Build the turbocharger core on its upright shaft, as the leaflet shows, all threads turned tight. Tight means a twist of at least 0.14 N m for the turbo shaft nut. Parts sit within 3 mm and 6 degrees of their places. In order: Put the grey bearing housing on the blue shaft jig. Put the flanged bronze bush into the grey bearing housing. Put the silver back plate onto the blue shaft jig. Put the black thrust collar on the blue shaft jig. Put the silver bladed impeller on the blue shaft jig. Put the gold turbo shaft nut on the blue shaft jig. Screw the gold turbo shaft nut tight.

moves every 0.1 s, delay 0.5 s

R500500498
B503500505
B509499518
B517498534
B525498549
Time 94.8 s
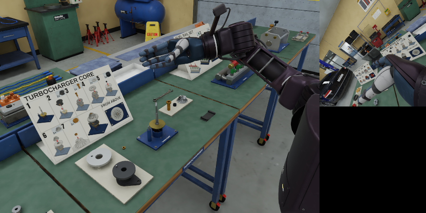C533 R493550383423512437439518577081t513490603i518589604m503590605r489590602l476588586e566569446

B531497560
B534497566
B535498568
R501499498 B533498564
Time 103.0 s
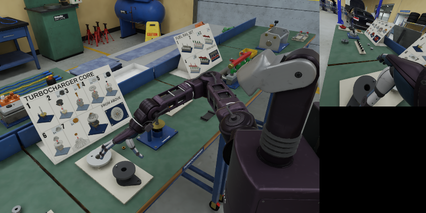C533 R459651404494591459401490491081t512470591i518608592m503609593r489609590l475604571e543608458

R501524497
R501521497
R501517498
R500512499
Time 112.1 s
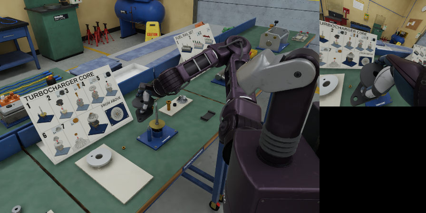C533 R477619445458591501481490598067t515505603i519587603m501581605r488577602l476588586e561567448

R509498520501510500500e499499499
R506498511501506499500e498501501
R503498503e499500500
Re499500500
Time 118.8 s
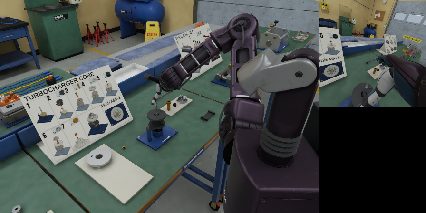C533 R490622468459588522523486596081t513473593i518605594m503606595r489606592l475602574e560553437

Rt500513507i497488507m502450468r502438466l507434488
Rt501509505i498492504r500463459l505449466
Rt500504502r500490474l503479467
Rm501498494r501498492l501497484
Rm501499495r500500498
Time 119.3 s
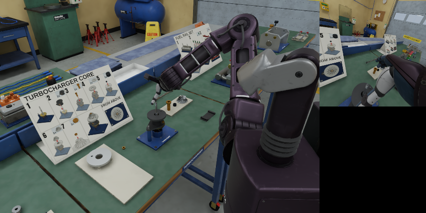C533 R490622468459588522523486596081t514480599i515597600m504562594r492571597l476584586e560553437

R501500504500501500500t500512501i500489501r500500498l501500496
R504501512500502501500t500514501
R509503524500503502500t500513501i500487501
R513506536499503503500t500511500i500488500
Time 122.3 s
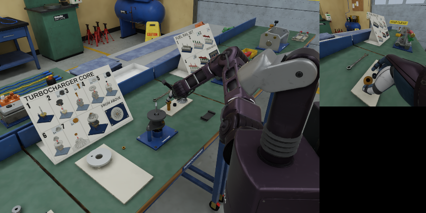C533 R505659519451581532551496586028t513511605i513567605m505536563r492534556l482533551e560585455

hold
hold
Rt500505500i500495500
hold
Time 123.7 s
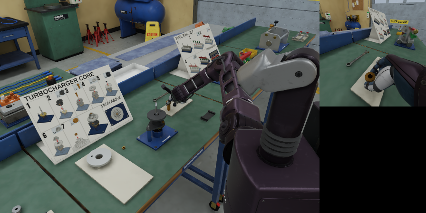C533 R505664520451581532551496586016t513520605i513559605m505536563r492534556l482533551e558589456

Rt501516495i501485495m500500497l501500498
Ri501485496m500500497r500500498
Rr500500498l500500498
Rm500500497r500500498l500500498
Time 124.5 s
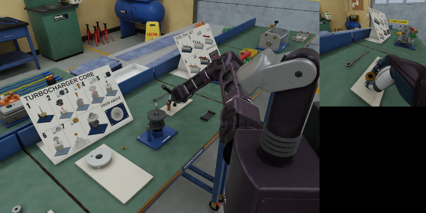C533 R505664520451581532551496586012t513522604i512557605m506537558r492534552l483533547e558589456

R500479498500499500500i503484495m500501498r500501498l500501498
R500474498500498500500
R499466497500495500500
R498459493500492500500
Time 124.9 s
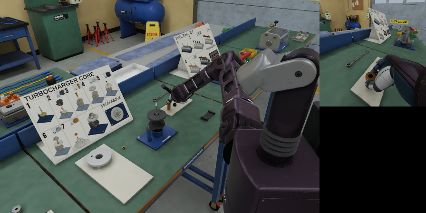C533 R505662520451581532551496586012t512522604i512557605m506537555r492534550l482533545e559587456

R497453488500489500500t502515496r500501499l500501500
R496453482500487500500
R494455476500486500500
R491459469500485500500
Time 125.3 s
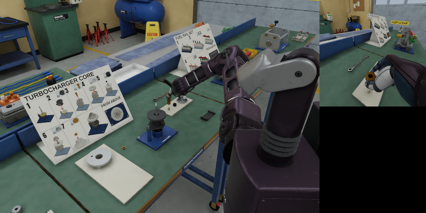C533 R504651520450581530548496588013t512522604i513557605m506538553r492535548l482534543e562580453

R490465464500484500500
R488471459500484500500
R487477456499484501500
R486484453499485500500e519496488
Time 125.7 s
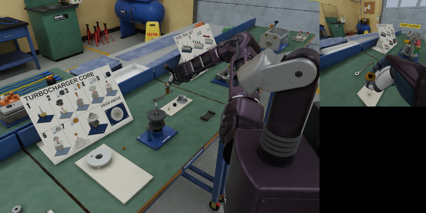C533 R503632513445581521531496595013t512522604i513557605m506538553r492535547l482535543e567566445

R486490451499486500500e527512497
R487496454500487500500e525520504
R487500458500489500500e518520507
R489502465499491500500
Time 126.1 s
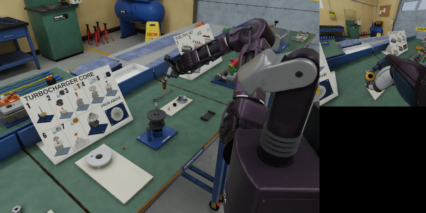C533 R498619496442581508509496600013t512522604i513557605m506538553r492535547l482535543e572555436

R491503475499494500500
R495502486500497500500
R498501494
hold
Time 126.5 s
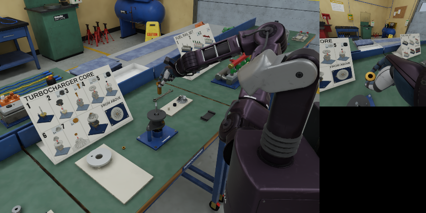C533 R493616476441581498490496599013t512522604i513557605m506538553r492535547l482535543e582561436

R499500499
hold
hold
hold
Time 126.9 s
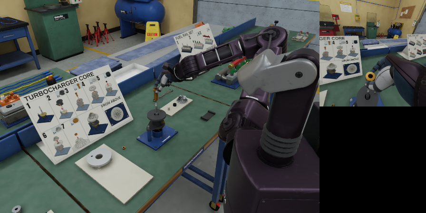C533 R490617469442581494485496599013t512522604i513557605m506538553r492535547l482535543e583562436

hold
R499504497
R498509496
R497511497500500501500
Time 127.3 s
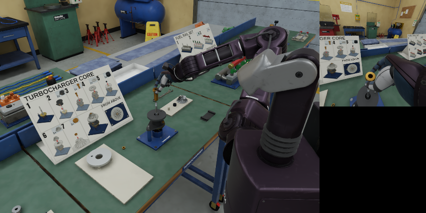C533 R490617469442581494485496599013t512522604i513557605m506538553r492535547l482535543e583562436

R498512498
R499518498
R500524499
R499528499
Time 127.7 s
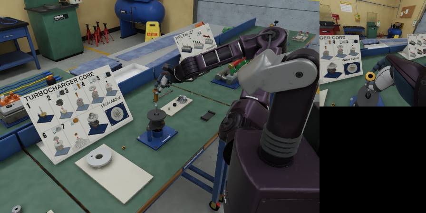C533 R490619469442581494485496599013t512522604i513557605m506538553r492535547l482535543e583564438

R499529499
R499529498t503515496r499501500
R500528498
R500522499t501512497i501490497
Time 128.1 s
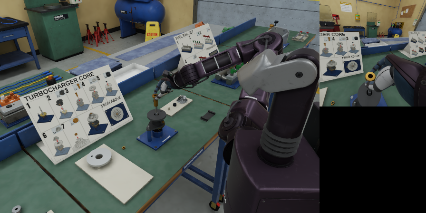C533 R490627469441580494485496599013t512522604i513557605m506538553r492535547l482535543e582570442

R499515499
R499512498
R500509498
R499505499
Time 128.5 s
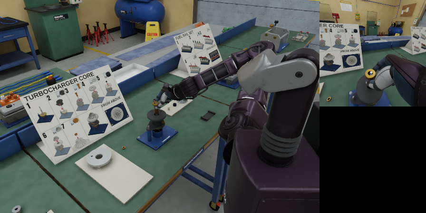C533 R490640468441580494485496599006t514526604i514552604m506538553r491536547l482535543e581578447

R499503499
hold
Rt499510497i502488496
Rt499507497i501491497
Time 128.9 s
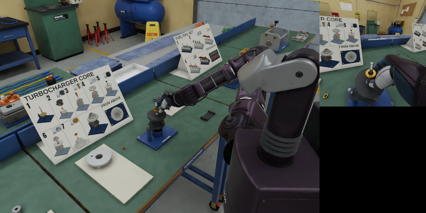C533 R490645468441580494485496599006t513527604i513553604m506538553r491536547l482535543e580582448

Rt500503499i501497499
Rt500499500i500501500
Rt500497500i500503500
Rt500495500i500505500
Rt499483501i500514500m500499504r500498502l500500501
Rt498480501i499517500m500500505r500499503l501498505
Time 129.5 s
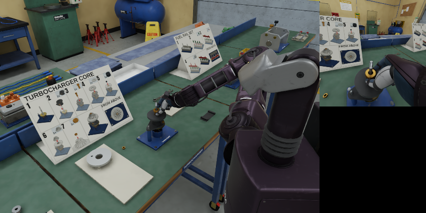C533 R490645468440580494485496599006t514527603i513553604m506538553r491536547l482535543e580582448

Rt497478501i499516500m500500506r500498506l500499503
Rt497481500i500503500m500500505
Rt496485500i500497501m500500504r500500503l501499502
Rt495488500m500500503r500500502l501499503
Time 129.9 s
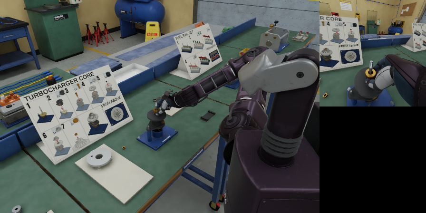C533 R490645469441580494485496599009t515526603i513557604m506538553r491536547l482535543e580582448

hold
Rt494494500r500500502
Ri500499500m500500501l500500501
R498501497t493497500
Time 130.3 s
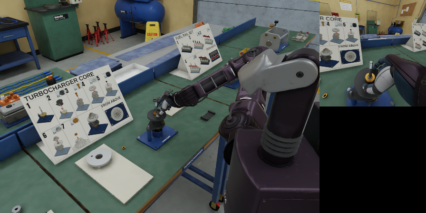C533 R490645469441580494485496599033t515509604i513572605m506537560r491534553l481534547e580582448

R498495497t493498500
R499487498t493498500
R502475497t497502500
R505466494t502506500
R508462490t504506500
R510462487t504505500
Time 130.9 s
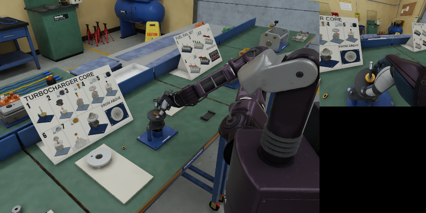C533 R490645468441580494485497599034t514506605i513568606m506537562r491534556l482533550e580581448

R510470487
R508480489e512488485
R505490494e508497492
R501497498
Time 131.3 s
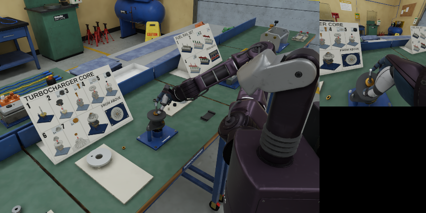C533 R491634467441580494485496599033t510507605i513568606m506537562r491534556l482533550e584573442

hold
hold
hold
hold
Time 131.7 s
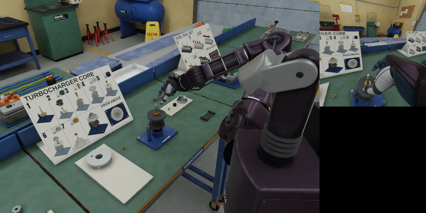C533 R495622462441580494485496599029t513511605i513568606m506537562r491534556l482533550e589566435

hold
Rt500499500i500502500
Rt500489500i501514498m499503511r500499504l501500501
Rt498474496i502529493m498521529r499507525l501500512
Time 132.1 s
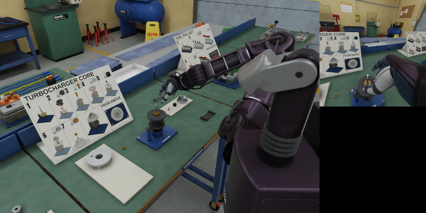C533 R496622462441580494485496599029t513511605i513568606m506537562r491534556l482533550e589566435

Rt499466490i504536486m498555532r496539541l497518534
Rt500469485i504527488m499568518r497565532l492551534
Ri503517490m500552502r498566510l491571508
Rt501491492r502541494l493555491
Rt501497496m500510495l498528482
Rr501509495l501508491
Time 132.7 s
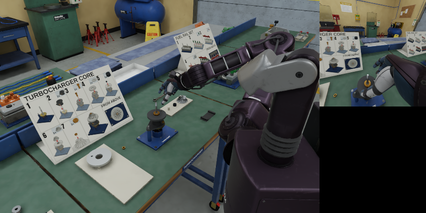C533 R496622462441580494485496599073t511489602i514593600m504555591r490540580l483532564e589566435

R495500497500499499500t500504504i500494505m500497504r500499502l503499501
R488501494500497498500m500496504
R477502489501494497500i500494504m500495504
R465504483501491495500t500503503m500497502
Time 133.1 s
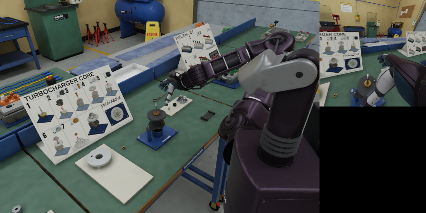C533 R496622462441580494485496599081t513470590i517610590m503607593r490605591l473602574e589567435

R456507479501488493500t500500499i500497501m500499500
R451509477502486493500t500503501i500496502m500498500
R449511476503485493500t500501500i501501499m499500500
R450513476503484492500t500503502i501500500m500499501
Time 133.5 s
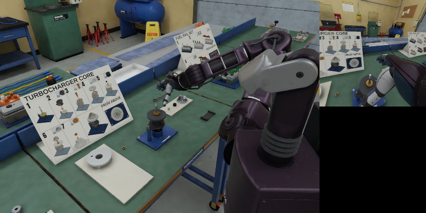C533 R491623460443582492480496598081t512473593i517604595m503606595r490604593l476601575e584566438

R453515477503484492500t500506503i500498501m500498501e450526518
R458516479504485494500t500509505i500495503m500496502
R463517482504485494500t500498500i500501500m500501500
R464520483505485494500t500496499m500501500e456497495
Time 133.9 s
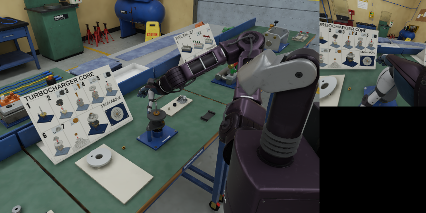C533 R472626451455588484461497592081t513475594i517601596m503604596r490604593l476601575e564570449

R464523482506484494500t500501500i500499500m500499500e452485487
R465526481506483494500t500497498i500502499m500501500e452487484
R468528483506482495500e455493483
R473531486506482495500
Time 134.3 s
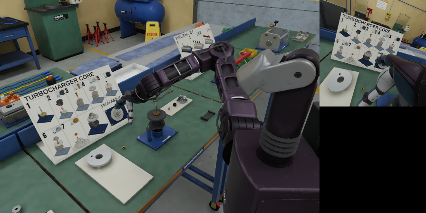C533 R454634442470593480441498581081t513482598i518599597m503601597r490604593l476601575e544580454

R477533487507483495500
R480533488507484496500
R484531490507485497500
R490525493506488498500
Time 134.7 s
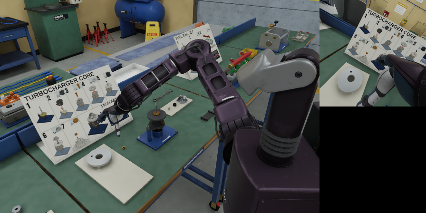C533 R440645435484597482424499564081t513477596i518602596m503603597r490604593l476601575e524574447

R494517496504492499500
R498507498
hold
hold
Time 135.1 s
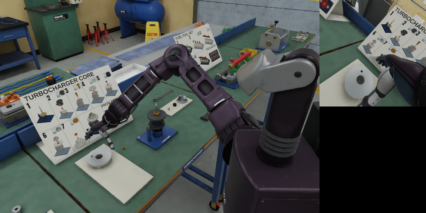C533 R431660431494599489411500545081t513476595i518603595m503604597r490604593l476601575e508577440

hold
hold
hold
hold
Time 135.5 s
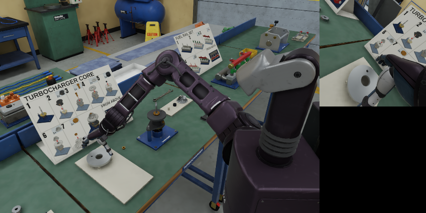C533 R430664430496600492408499538081t513476595i518603595m503604597r490604593l476601575e505579439

hold
hold
R501499499
R502499499
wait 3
R501507497
R502515496
R501518497
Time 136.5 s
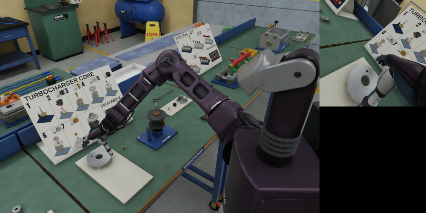C533 R430664430496600493408499538081t513476595i518603595m503604597r490604593l476601575e505579439

R501516498
R501513498
R501510498
R501505499
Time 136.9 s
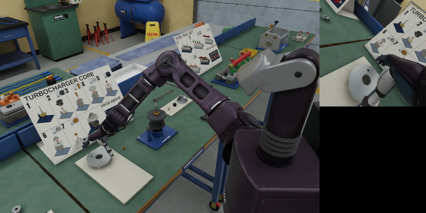C533 R430667430496600493408499538081t513476595i518603595m503604597r490604593l476601575e504582439

hold
hold
Rt500503502i500495504m500494504r500496503l501495504
Rt500505504
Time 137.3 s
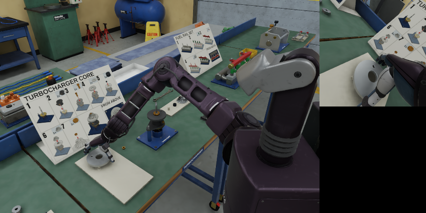C533 R430673429496600492408499538081t513476595i518603595m503604597r490604593l476601575e503586440

Rt500505503i500494504m500494504r500496503l500496504
Ri500492504m500494503r500496503l500496504
Ri500497501m500494503r500496503l500494505
Rt500501501m500495503r500495503l500496503
Rt500503502m500495503r500495503l500493505
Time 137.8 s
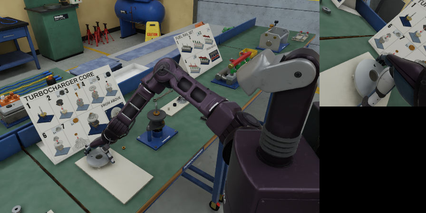C533 R430674429496600493408499538081t513477596i518601597m503601599r490602595l476598578e503586440

Rt500504502i500501500m501500500r500495503
Rt500502501m500499500r500495502l500497502
Rt500505501i500497501m500497500
Rt501511503i500493502m500493501
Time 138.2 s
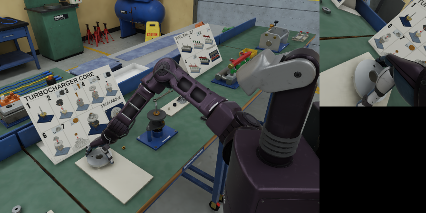C533 R430674429496600493408499538081t513481598i518596600m503594603r490597598l476592583e503586440

Rt501516504i499491503m500492501r500498501
hold
Rt499514503i499491503m500490502r500497501l500501500
Rt498513503i500490504r500495501
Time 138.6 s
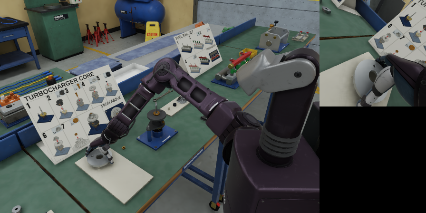C533 R431674429496600492408499538081t512483600i518597600m503593604r490591601l476587586e503586440

Rt497513503m501489502
Rr501496501
R501499499t497513503r501494502
R501495499
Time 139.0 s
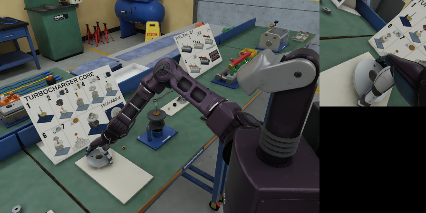C533 R431674429496600492408499538081t514487601i518595600m503593604r490591602l476586587e503586440

R501489499
R501483499501503500500t496514503m501490502r501496501
R501479499501507500500
R502473500500512501500
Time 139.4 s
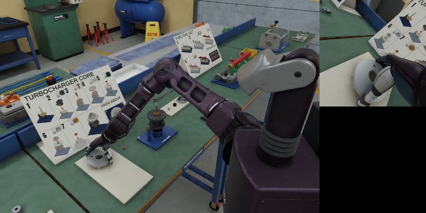C533 R431674429496600492408499538081t514486601i518595601m503592604r490590602l476587586e503586440

R505470501500516500500
R507470503500518500500
R508471503500519500500
R509474504500519500500
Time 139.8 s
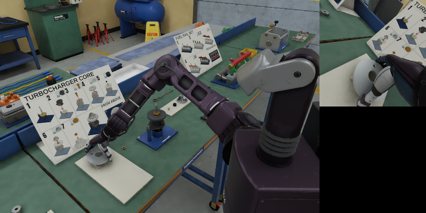C533 R431668430496600493410499543081t513486601i518595601m503592604r490590602l476587586e504582439

R510476505501519500500
R511479506501519500500t498513503i499491503
R512480506500519500500e506491498
R513481507500519500500e506493499
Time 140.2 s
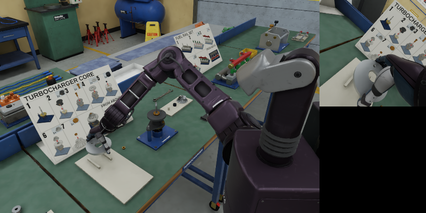C533 R433656431494600494423499564081t512486601i519595601m503592605r490590602l476587586e507575438

R514482508500519499500
R514483508500519499500
R515484508500519500500
R516485509501519500500
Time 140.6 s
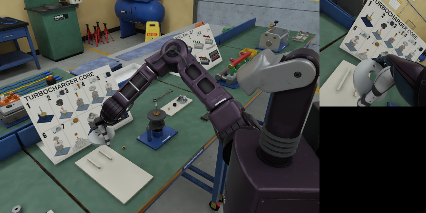C533 R437647434492600496444498583081t512486601i518595601m503592605r490590602l476587586e509569437

R516486510501518500500
R517488510500518500500e504488494
R518488511500519500500t499512503i498491503e504487493
R518488511500519500500e504488493
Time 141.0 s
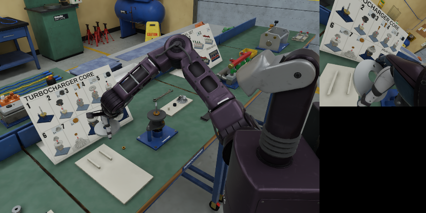C533 R443640438491600498470499595081t512485601i518595601m503592605r490590602l476587586e512565436

R519490511500519499500e503488491
R519491512501519500500e504490493
R520491513501519500500r501494502e504490494
R522492513500519499500e504490493
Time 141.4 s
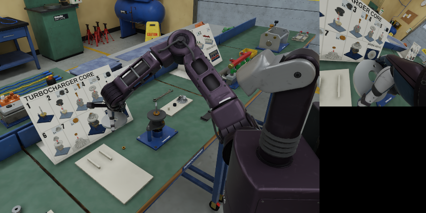C533 R450635443491600501497499600081t512485601i518595601m503592605r490590602l476587586e514561434

R522493513500518500500e506493497
R522494514500518500500e506495499
R523495515500519500500t497512502i499491503r501495501e504493496
R524496515500519500500e505495498
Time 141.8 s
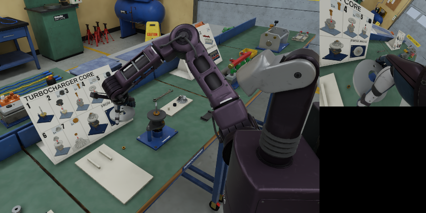C533 R458631449491600504525499597081t513485601i518595601m503592605r490590602l476587586e516556431

R526496516501519500500e507498502
R527498517501519499500e505497500
R527499518500518499500e505497499
R527500517500517500500t496510502m501489502r501494502
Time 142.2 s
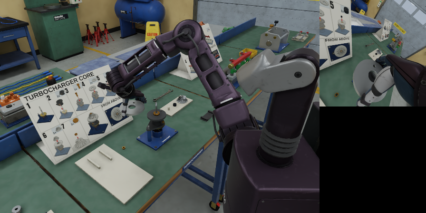C533 R468629455492600505551499586081t513485601i518595601m503592605r490590602l476587586e518553429

R526501516500516500500
R521501513500513500500e505502505
R514501508500508499500
R506499503
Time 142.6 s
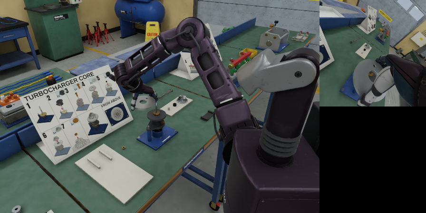C533 R479629463494600507573499569081t513486601i518595601m503592605r490590602l476587586e521551429

R502499500501501500500
hold
hold
hold
